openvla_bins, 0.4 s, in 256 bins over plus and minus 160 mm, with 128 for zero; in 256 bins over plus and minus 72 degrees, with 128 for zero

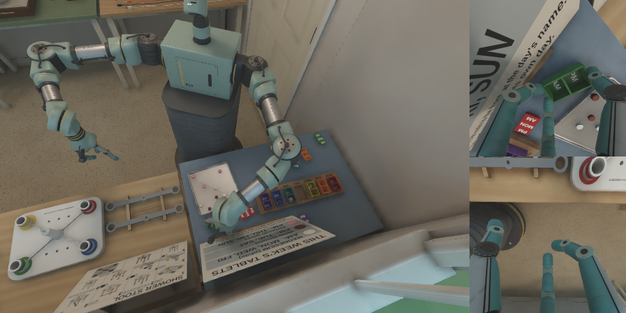R -596 -10 930, -7 46 88, -98 -22 4, 62, tips 0 -85 146, 13 8 147, -14 8 147. L -43 286 898, -8 46 88, -99 -10 -3, 54, tips 0 74 147, 12 -7 147, -15 -7 146. Base. Camera 959, 7 -47 -88

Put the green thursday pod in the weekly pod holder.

128 128 128 128 128 128 110 128 128 128 128 128 128 128 128 128 173 96 114 131 116 101 71 128 128 128 128 128 128 128 128 128 128 128 128
